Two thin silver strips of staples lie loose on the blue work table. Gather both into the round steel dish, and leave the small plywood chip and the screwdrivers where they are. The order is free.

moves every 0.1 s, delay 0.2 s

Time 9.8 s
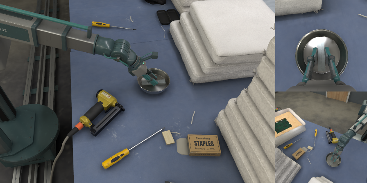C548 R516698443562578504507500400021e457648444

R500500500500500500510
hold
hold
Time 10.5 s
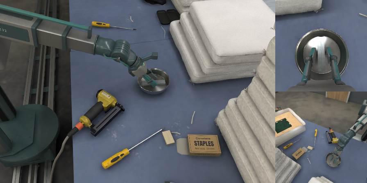C548 R516698443562579504507500400031e457648444

R496466500500500502500
R491453501500500504540
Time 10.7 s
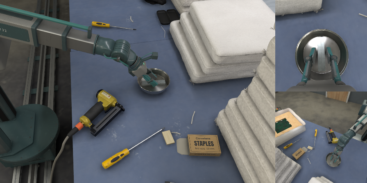C548 R516698443562579504507500400031e457648444

R482446502500500506540
R475446503499500507540
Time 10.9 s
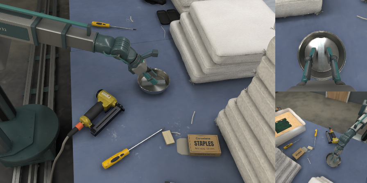C548 R516693443561579504507500400031e457644444

R472456503499500507540
R475467503500500505540
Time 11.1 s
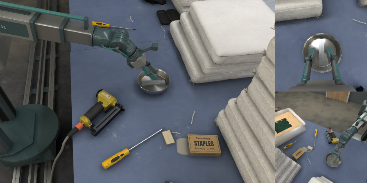C548 R514684443559581504507500400039e456635444

R484481502500500503532
hold
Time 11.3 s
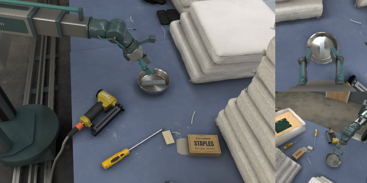C548 R509676443555583504507500400064e453627445

hold
R500500500
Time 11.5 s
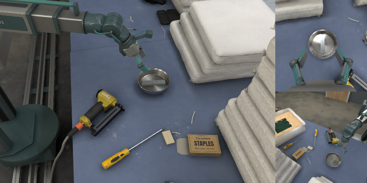C548 R505672444553585504507500400091e450623445

hold
hold
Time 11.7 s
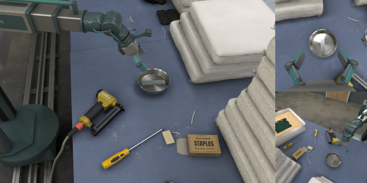C548 R505671444553585504507500400096e450622445

hold
hold
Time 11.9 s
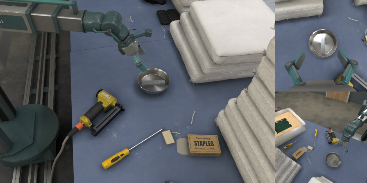C548 R505671444553585504507500400096e450622445

hold
hold
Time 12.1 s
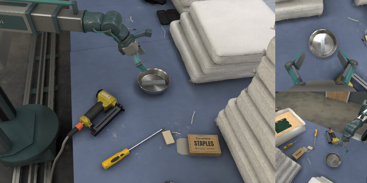C548 R505671444553585504507500400096e450622445

hold
hold
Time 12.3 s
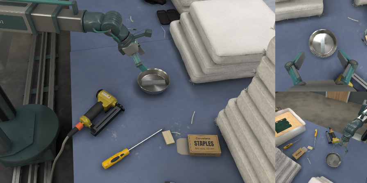C548 R505671444553585504507500400096e450622445

done
